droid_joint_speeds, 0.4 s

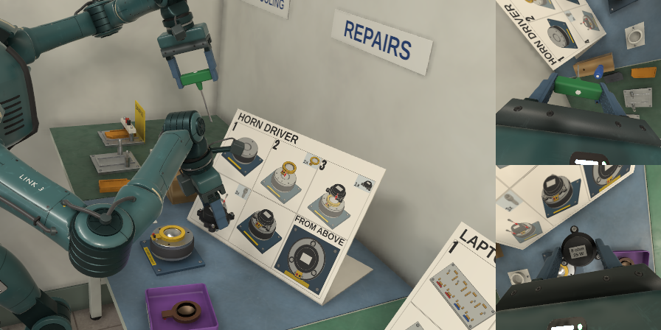R joints 66 38 -64 107 -122 92 49, 510 -142 140, 35 6 -94, 20 -98 1, 63. L joints 102 38 -75 98 87 -99 128, 511 149 337, 34 -6 -94, -87 36 -34, 75. Torso joints 384. Base. Camera 293 -1089 707, 25 87 -42, 97 -24 9

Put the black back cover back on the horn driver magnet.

[-0.13, -0.23, -0.17, 0.42, -0.21, 0.21, 0.57, 0.52, 0.00, 0.00, 0.00, 0.00, 0.00, 0.00, 0.00, 0.40, 0.000, 0.000, 0.000, 0.000]
